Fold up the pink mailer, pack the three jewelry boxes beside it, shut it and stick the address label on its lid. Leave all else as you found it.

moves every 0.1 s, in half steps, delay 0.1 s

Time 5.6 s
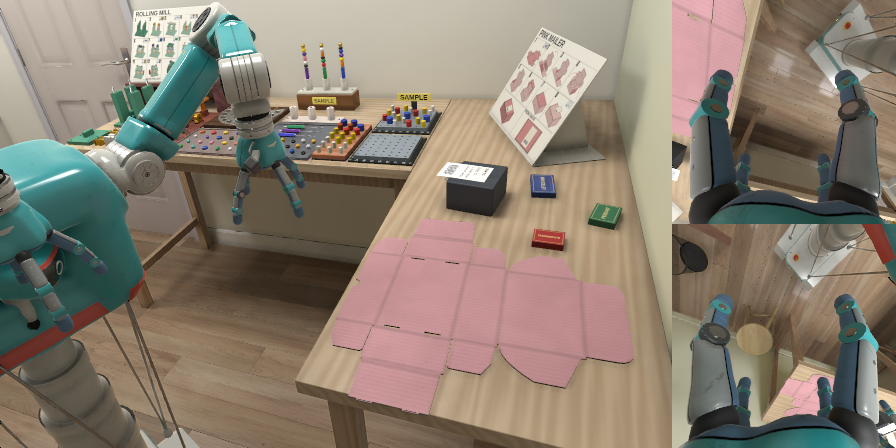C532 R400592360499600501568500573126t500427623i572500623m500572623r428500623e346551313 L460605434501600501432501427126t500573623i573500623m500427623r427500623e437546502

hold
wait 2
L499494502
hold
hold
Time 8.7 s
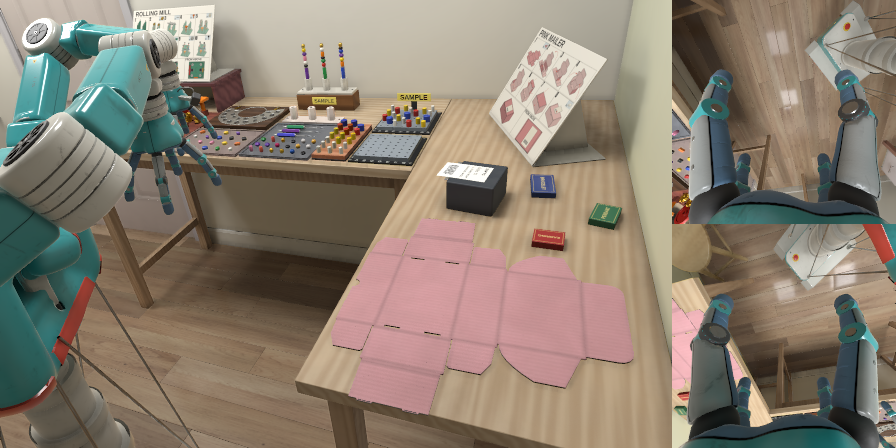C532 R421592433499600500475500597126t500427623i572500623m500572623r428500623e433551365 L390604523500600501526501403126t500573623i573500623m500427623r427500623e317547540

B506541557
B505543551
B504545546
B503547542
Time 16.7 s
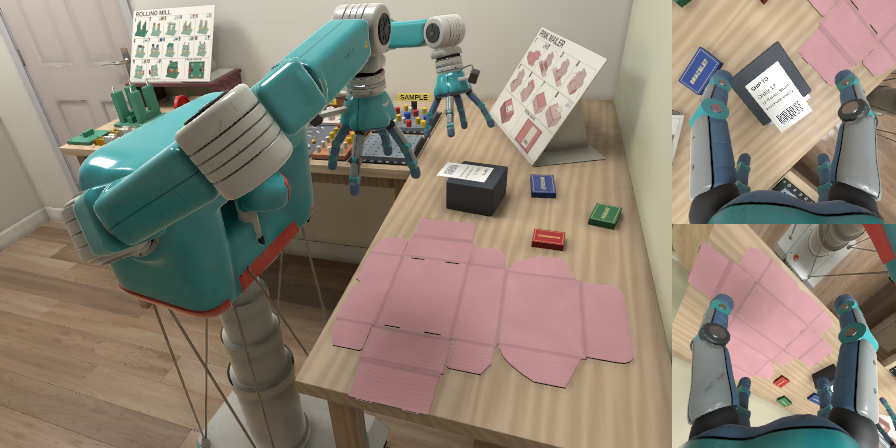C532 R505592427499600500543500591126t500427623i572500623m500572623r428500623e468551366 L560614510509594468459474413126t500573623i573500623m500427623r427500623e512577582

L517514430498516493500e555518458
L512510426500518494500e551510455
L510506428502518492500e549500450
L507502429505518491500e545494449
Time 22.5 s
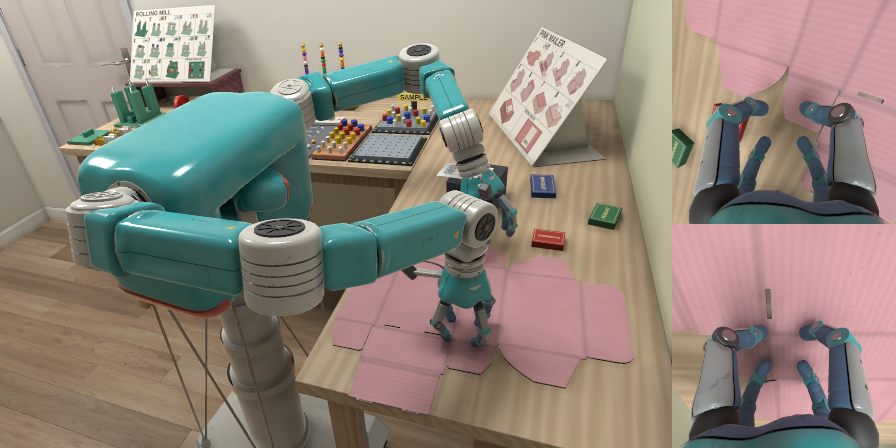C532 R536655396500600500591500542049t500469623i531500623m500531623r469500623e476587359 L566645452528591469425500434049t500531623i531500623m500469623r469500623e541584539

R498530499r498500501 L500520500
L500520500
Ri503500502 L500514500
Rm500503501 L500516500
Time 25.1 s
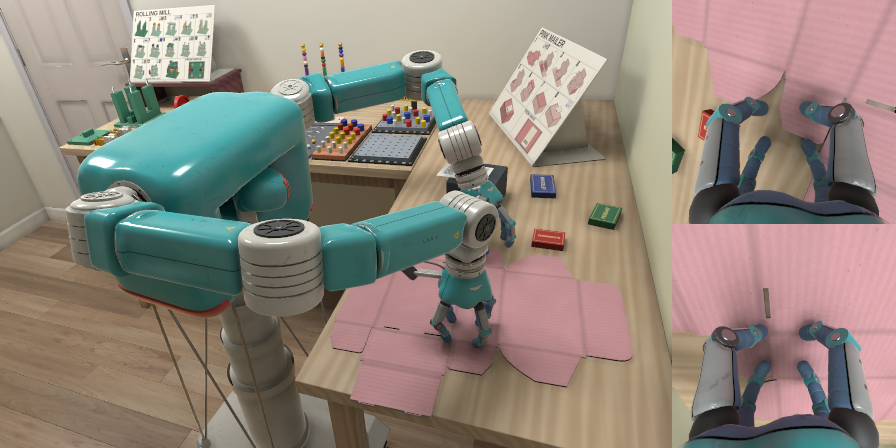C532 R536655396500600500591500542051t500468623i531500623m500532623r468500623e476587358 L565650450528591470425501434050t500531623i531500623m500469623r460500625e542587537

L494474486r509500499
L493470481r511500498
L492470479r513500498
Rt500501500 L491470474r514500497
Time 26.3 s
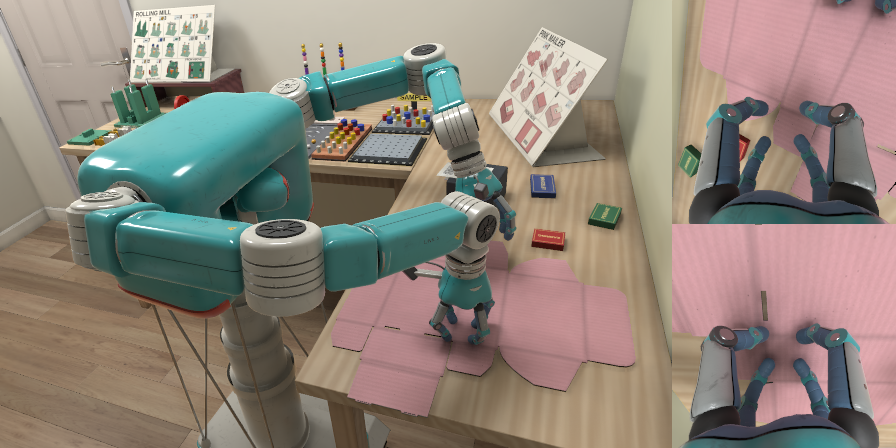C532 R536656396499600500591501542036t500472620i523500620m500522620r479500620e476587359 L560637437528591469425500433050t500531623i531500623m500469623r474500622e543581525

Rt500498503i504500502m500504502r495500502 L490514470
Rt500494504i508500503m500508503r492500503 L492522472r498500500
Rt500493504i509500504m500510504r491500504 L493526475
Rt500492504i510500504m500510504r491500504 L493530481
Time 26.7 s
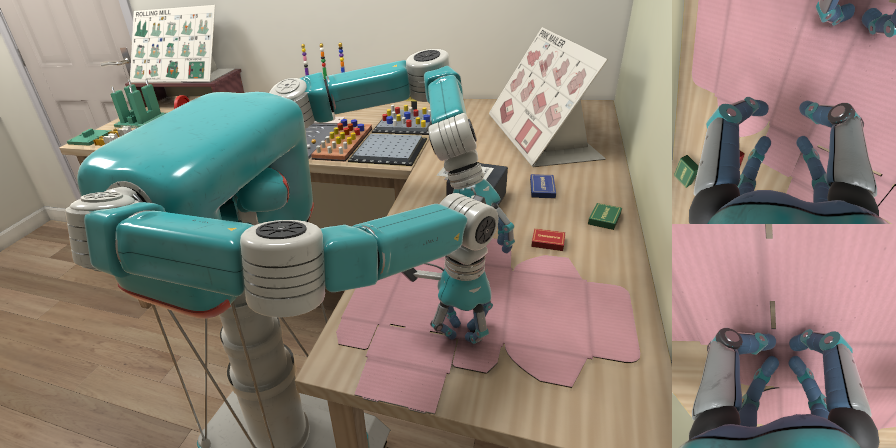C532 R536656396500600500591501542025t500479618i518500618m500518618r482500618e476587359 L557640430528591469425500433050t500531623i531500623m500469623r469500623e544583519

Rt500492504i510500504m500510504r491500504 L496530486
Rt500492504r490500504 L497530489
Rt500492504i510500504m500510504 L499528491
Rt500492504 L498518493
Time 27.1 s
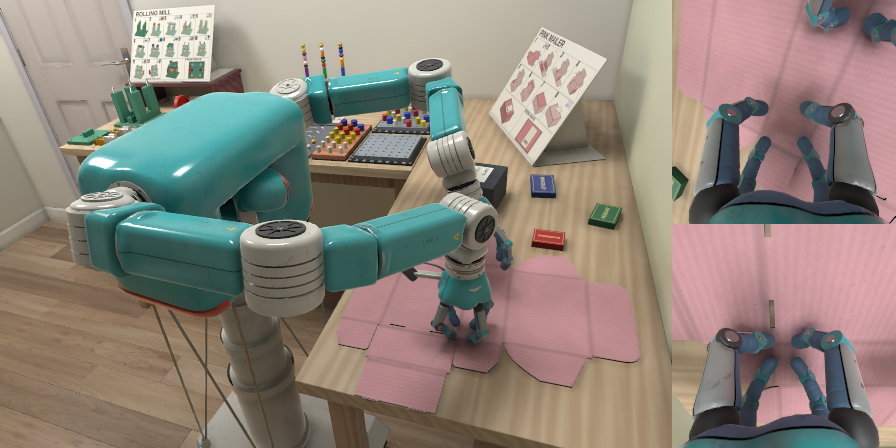C532 R536656396500600500591500542029t500478619i520500619m500521619r480500620e476587359 L556646427528591468425500433050t500531623i531500623m500469623r468500623e544587515

Rr490500503
Ri509500503
Rt500491503m500509503
Ri509500503 L502494501e500492500
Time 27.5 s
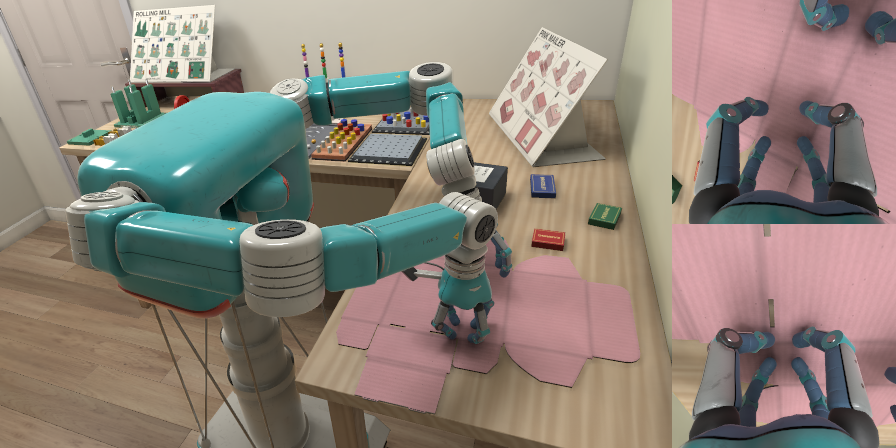C532 R537656396501600500591500542031t500477620i522500620m500522620r477500620e476587359 L556649426528591468425500433050t500531623i531500623m500469623r468500623e544589514

L502470501e499474504
L505450506e499470510
L521468540e500484540
L539506577e500502575
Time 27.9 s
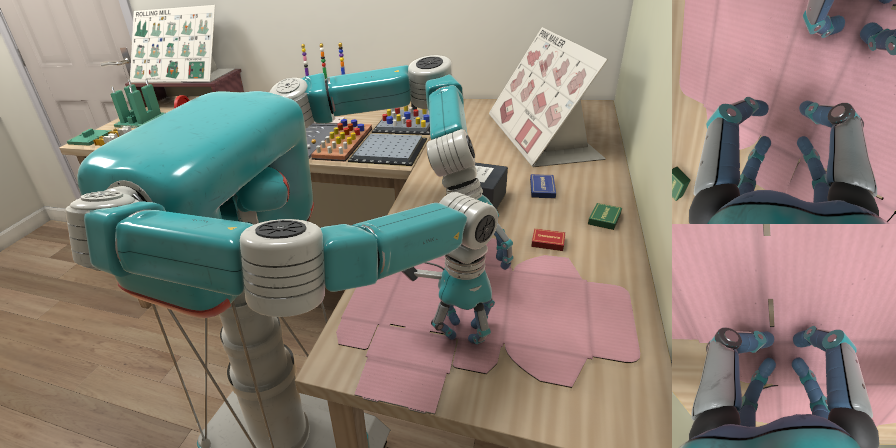C532 R537656396501600500591499542032t500477619i522500620m500522620r477500620e476587359 L556643427528591468425500433050t500531623i531500623m500469623r468500623e544584515

Rt500492504 L550522595e496504589
L549524594
L539520577
Ri508500503 L529516555
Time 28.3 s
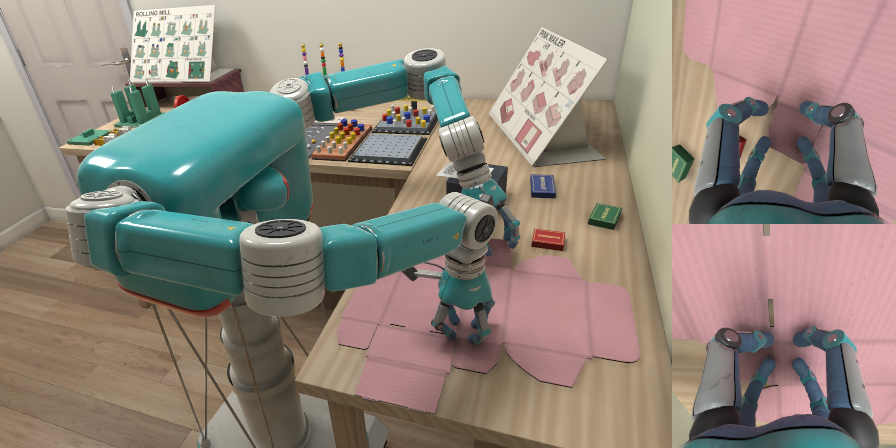C532 R537656396501600500591499542033t500477620i523500620m500523620r476500620e476587359 L566647447528591468425500433050t500531623i531500623m500469623r468500623e542585536

L517516528
L506520508
L501518498
L501512498
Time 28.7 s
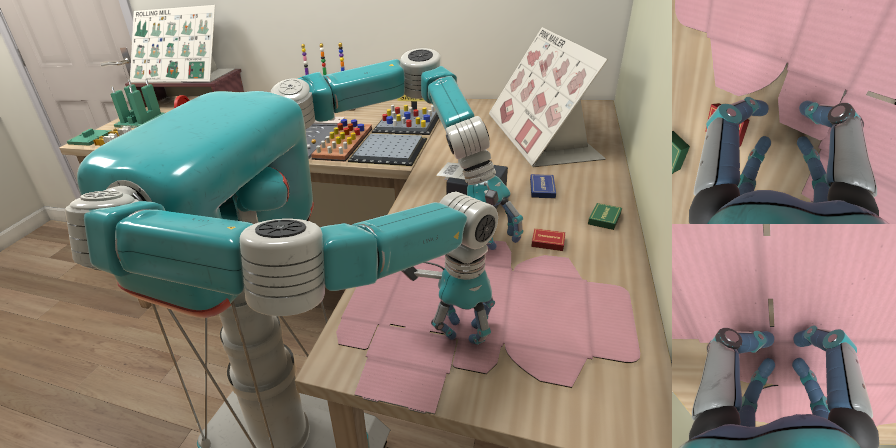C532 R537656396501600500591500542033t500477620i523500620m500523620r476500620e476587359 L569650453528591468425500434050t500531623i531500623m500469623r468500623e541587539

L498506493
L495500488
L495498484
L496498484
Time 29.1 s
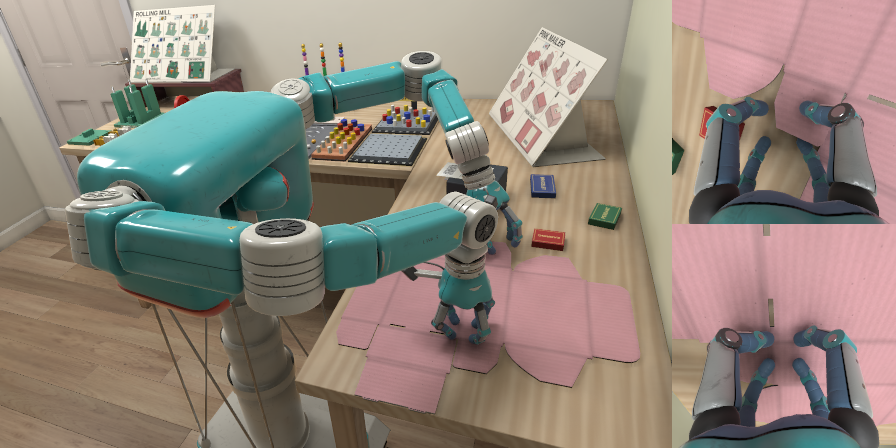C532 R537656396501600500591500542033t500477620i523500620m500523620r476500620e476587359 L568652452528591469425500434050t500531623i531500623m500469623r469500623e542588538

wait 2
Lr499500500
hold
L502498501
L505498510
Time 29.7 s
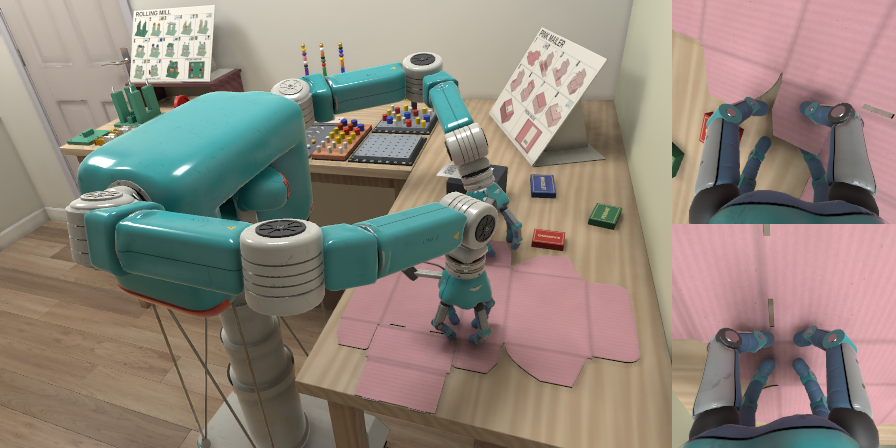C532 R537656396501600500591500542033t500477620i523500620m500523620r476500620e476587359 L568651450528591469425500433050t500531623i531500623m500469623r469500623e542588536

L509498519
L507504517
L505508506
L500506494
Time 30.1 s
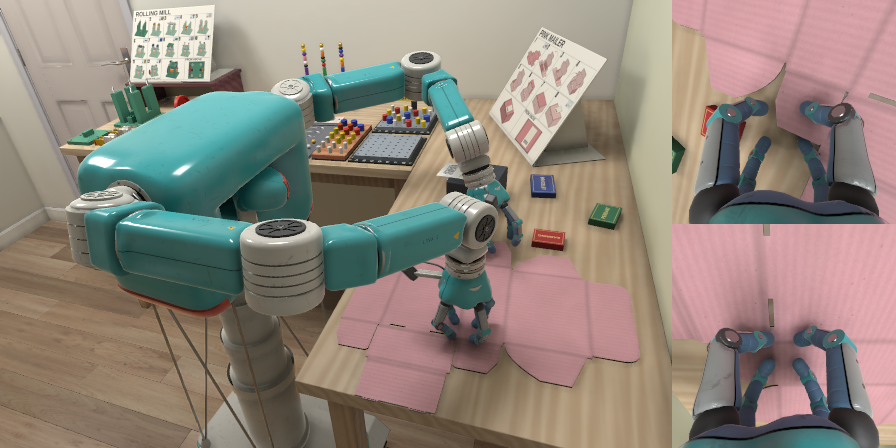C532 R537656396501600500591500542033t500477620i523500620m500523620r476500620e476587359 L569652453528591468425500433050t500532624i531500623m500469623r469500623e542588539

L498504487
L495502484
L495500484r497500502
L497500489r496500502
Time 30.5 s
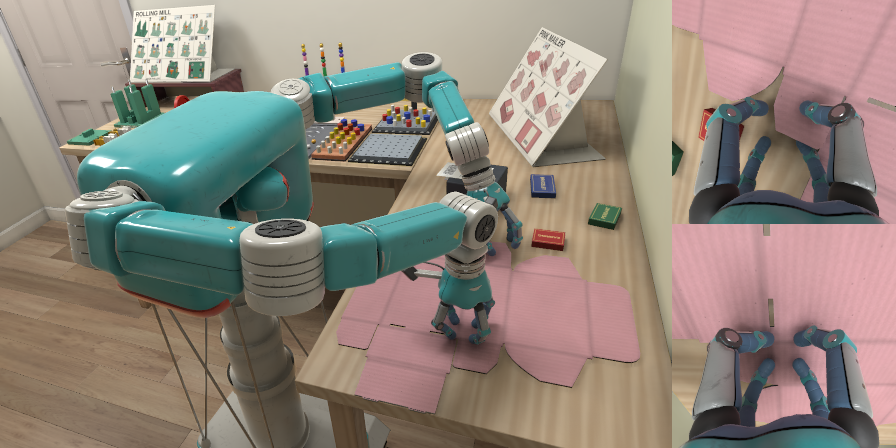C532 R537656396501600500591499542033t500477620i523500620m500523620r476500620e476587359 L568652451528591469425500433050t500532623i531500623m500469623r471500622e542589537

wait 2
Lr496500502
Lr495500502
L500502494
L499502491
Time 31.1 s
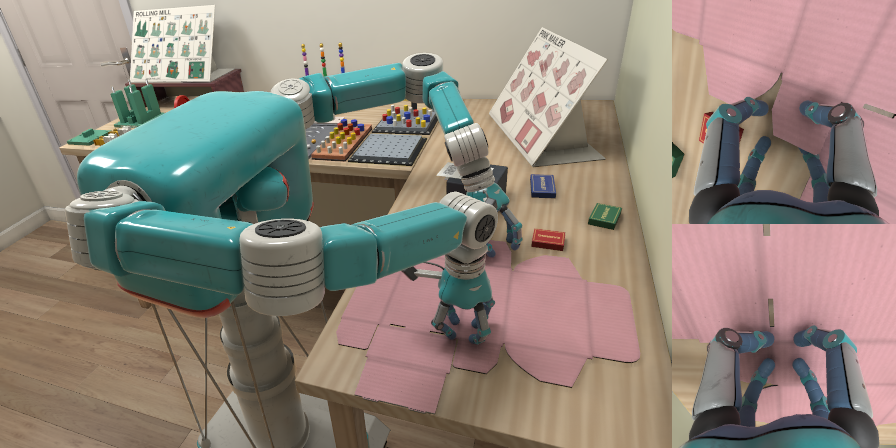C532 R537656396501600500591499542033t500477620i523500620m500523620r476500620e476587359 L568652450528591469425500434050t500532623i531500623m500469623r470500623e542589536

Lr494500501
L499502496
hold
hold
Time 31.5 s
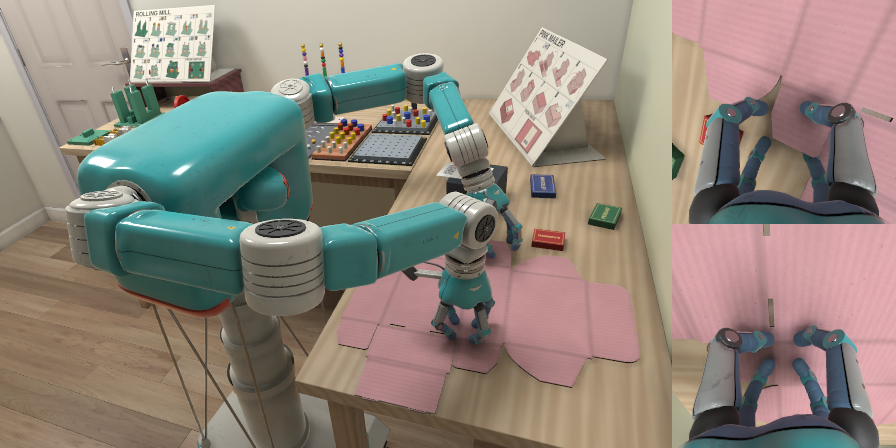C532 R537656396501600500591499542033t500477620i523500620m500523620r476500620e476587359 L568651449528591469425500433050t500532623i531500623m500469623r469500623e542589535

L499502496
L498500493r494500501e501496496
Re500510500 L498500493e502494492
hold
hold
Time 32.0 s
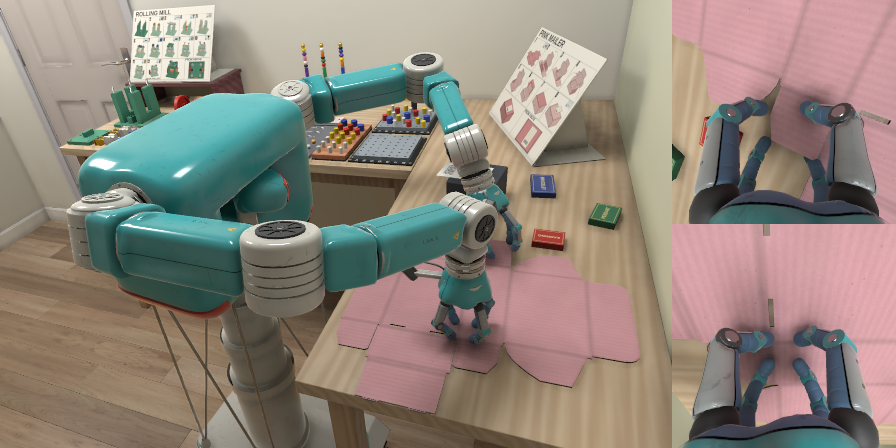C532 R537656396501600500591500542033t500477620i523500620m500524620r476500620e476586359 L567651448528591469425500434050t500532623i531500623m500469623r467500623e543588534

hold
L500502494r497500501
L499502491
hold
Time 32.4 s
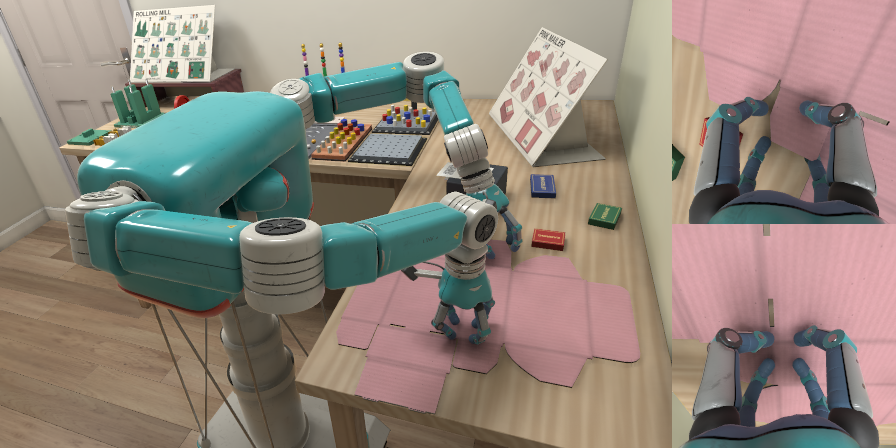C532 R537656396501600500591499542033t500477620i523500620m500524620r476500620e476587359 L567651447528591469425500434050t500532623i531500623m500469623r467500623e543588534

hold
hold
L499502491r498500501
L495502488
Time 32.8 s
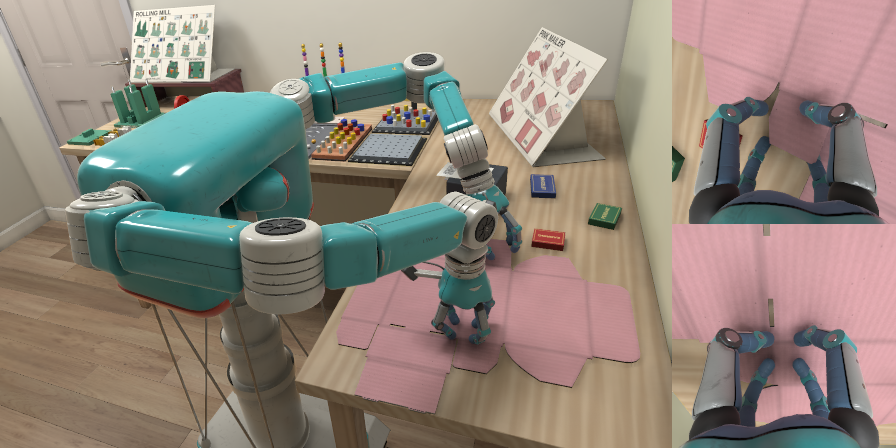C532 R537656396501600500591499542033t500477620i523500620m500524620r476500620e476587359 L567651447528591469425500434050t500532623i531500623m500469623r467500623e543588534

L497496491
L500492494
L501488496r498500500
L501484498r502500499
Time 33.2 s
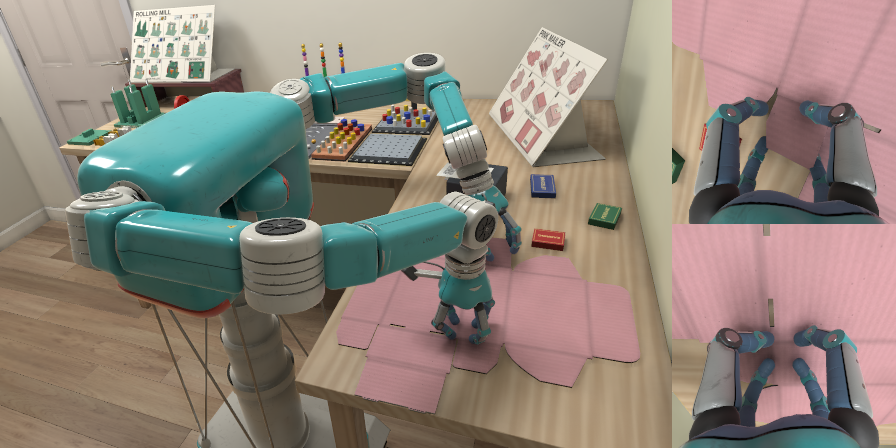C532 R537656396501600500591500542033t500477620i523500620m500524620r476500620e476587359 L566650445528591469425500434050t500532623i531500623m500469623r466500624e543588532

L499480496
L500476494r503500499
L499472491
L498472487r502500500
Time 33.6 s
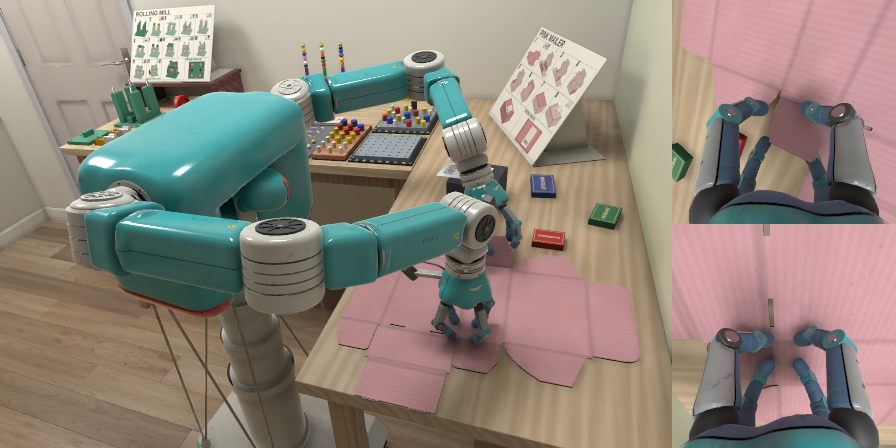C532 R537656396501600500591500542033t500477620i523500620m500524620r476500620e476587359 L566645444528591468425500433050t500532623i531500623m500469623r467500623e543585532

L495472482r502500500
L494472479
L491476474r503500499
L490480472
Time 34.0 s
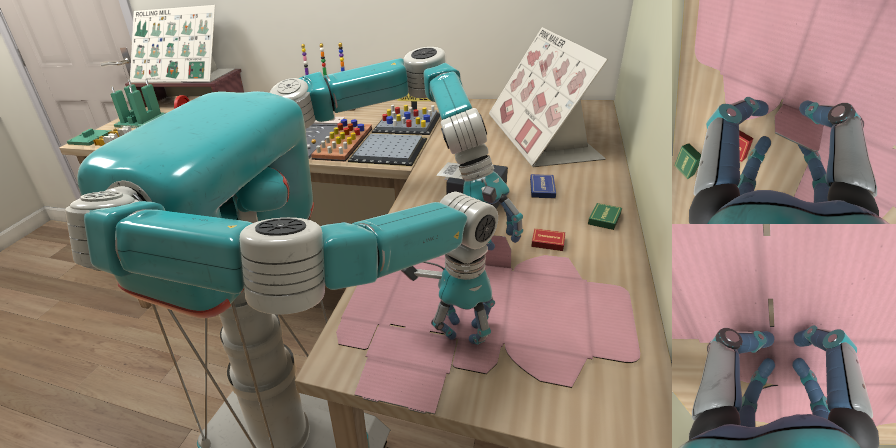C532 R537656396501600500591500542034t500477620i523500620m500524620r476500620e476587359 L564640440528591468425500433050t500532623i531500623m500469623r467500624e543583528

L490482470r504500499
L489484467
L488492465e500492465
L486498462
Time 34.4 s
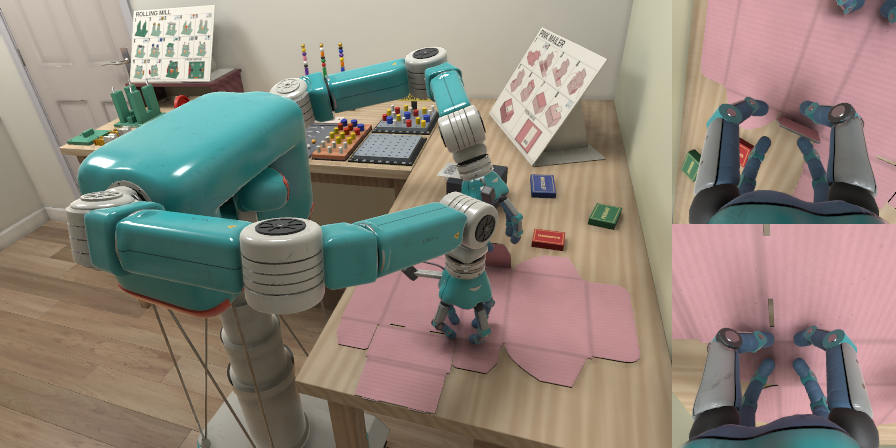C532 R537656396501600500591500542034t500477620i523500620m500524620r476500620e476587359 L562637434528591468425500433050t500532623i531500623m500469623r469500623e543582524

L490506465
L490514470r501500500
L492524472
L493528475r499500501
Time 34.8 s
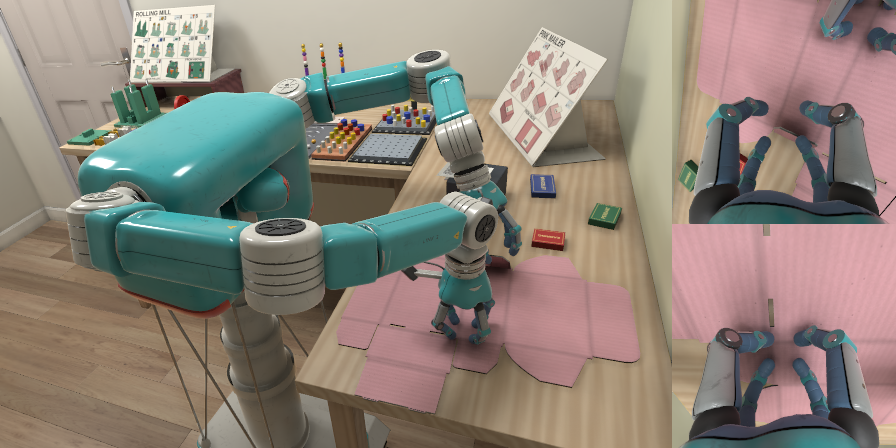C532 R537656396501600500591499542034t500477620i523500620m500524620r476500620e476587359 L559640426528591468425500434050t500532623i531500623m500469623r472500622e543583515

L495530482r498500501
L496532486r497500501
L497532489r496500501
L497530491r495500501
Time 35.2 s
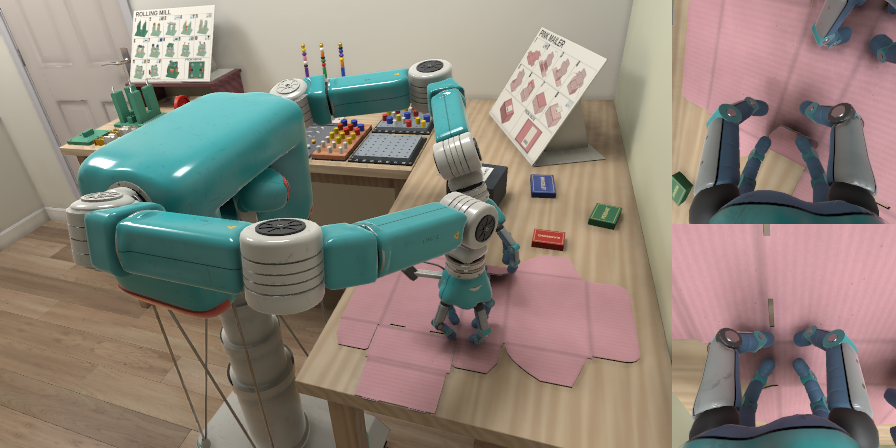C532 R537656396501600500591500542034t500477620i523500620m500524620r476500620e476587359 L558646423528591469425500433050t500532623i531500623m500469623r471500623e543586512

L499518496
L501506498r496500501
Lr495500501
hold
L502496501r495500501
L506466514
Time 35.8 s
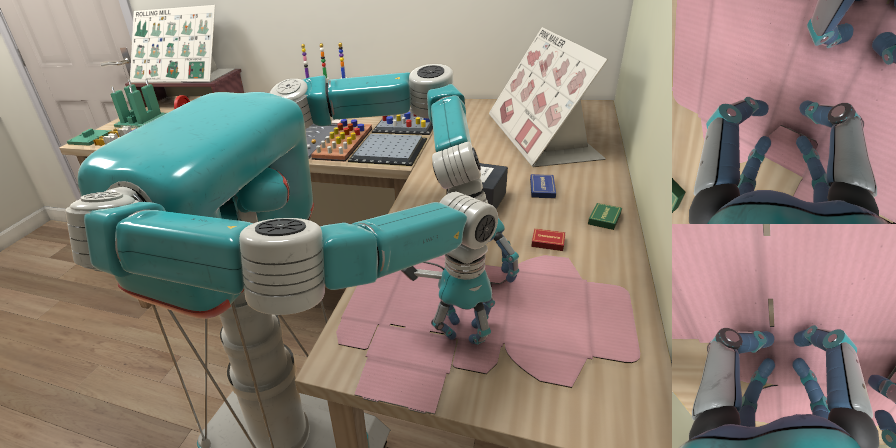C532 R537656396501600500591499542034t500477620i523500620m500524620r476500620e476587359 L558649422528591468425500433050t500532623i531500623m500469623r470500623e543589510

R496522499 L510434528r495500501e501458532
R496510499 L514420536r497500500e498450541
R496494501500500500500 L512428535499504502500r501500500
R496470501m500506502 L496476513502518515500r503500500
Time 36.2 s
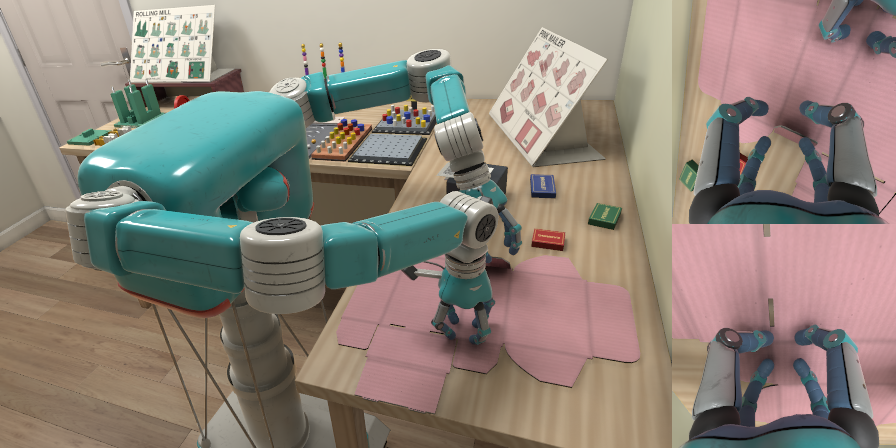C532 R537655396500600500591500542038t500475621i526500621m500526622r473500622e476586359 L560636428528591468425500434050t500532623i531500623m500469623r465500624e543582516

R497446495501502496500 L476530489501534530500
R500452466505514478500t500498500i502500501m500502501r498500501 L465556477499542537500
R501474435508530459500t500499500 L466556475498540535500
R501484421513534450500m500501500 L469546478497528524500
